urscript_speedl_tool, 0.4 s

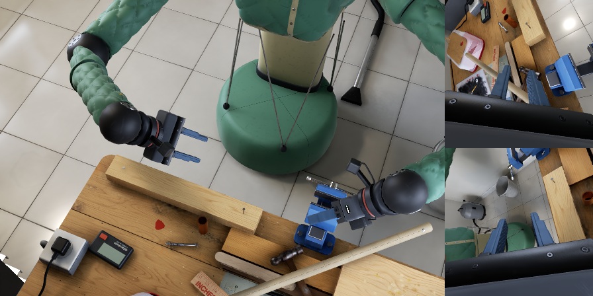R -64 1080 655, 74 66 10, -34 50 -80, 41. L 206 1116 495, -72 69 4, 63 63 45, 29. Camera 1300, -1 85 52, 100 1 0

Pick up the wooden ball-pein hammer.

speedl(in_tool([0.000, 0.000, 0.000, 0.00, 0.00, 0.00]), a=5) # right
rq_move(161) # right
speedl(in_tool([-0.036, -0.014, 0.062, -0.55, -0.41, 0.16]), a=5) # left
rq_move(188) # left
